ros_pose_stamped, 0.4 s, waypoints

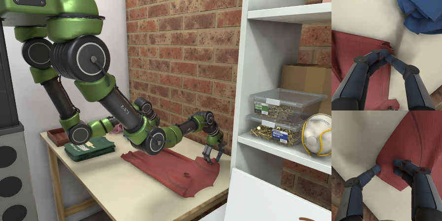R 725 -166 19, 0 0 -100, -98 20 0, 28, tips 0 -23 146, 12 22 146, -12 22 146. L 601 171 43, 0 0 -100, 99 16 0, 0, tips 0 5 146, 12 -5 146, -12 -5 146. Base. Camera -162 -878 587, 61 75 -27, 77 -63 0
right_pose: {position: {x: 0.7249, y: -0.1658, z: 0.0194}, orientation: {x: 0.633, y: -0.774, z: 0.001, w: 0.001}}
right_gripper: {position: 0.0280}
right_thumb: {thumb_x: 0.0000, thumb_y: -0.0231, thumb_z: 0.1458}
right_index: {index_x: 0.0115, index_y: 0.0221, index_z: 0.1463}
right_middle: {middle_x: -0.0115, middle_y: 0.0220, middle_z: 0.1463}
left_pose: {position: {x: 0.6009, y: 0.1712, z: 0.0427}, orientation: {x: -0.649, y: -0.761, z: 0.000, w: 0.002}}
left_gripper: {position: 0.0000}
left_thumb: {thumb_x: 0.0000, thumb_y: 0.0051, thumb_z: 0.1459}
left_index: {index_x: 0.0115, index_y: -0.0053, index_z: 0.1463}
left_middle: {middle_x: -0.0115, middle_y: -0.0046, middle_z: 0.1462}
base: {forward: 0.0000, left: 0.0000, turn_left: 0.000}

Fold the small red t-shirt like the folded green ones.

right_pose: {position: {x: 0.7250, y: -0.1653, z: 0.0156}, orientation: {x: 0.633, y: -0.774, z: 0.001, w: 0.001}}
right_thumb: {thumb_x: 0.0000, thumb_y: -0.0230, thumb_z: 0.1459}
right_index: {index_x: 0.0115, index_y: 0.0222, index_z: 0.1462}
right_middle: {middle_x: -0.0115, middle_y: 0.0225, middle_z: 0.1464}
left_pose: {position: {x: 0.6011, y: 0.1711, z: 0.0426}, orientation: {x: -0.649, y: -0.761, z: 0.000, w: 0.002}}
left_thumb: {thumb_x: 0.0000, thumb_y: -0.0269, thumb_z: 0.1239}
left_index: {index_x: 0.0115, index_y: 0.0194, index_z: 0.1323}
left_middle: {middle_x: -0.0115, middle_y: 0.0196, middle_z: 0.1320}
base: {forward: -0.0001, left: 0.0002, turn_left: 0.000}
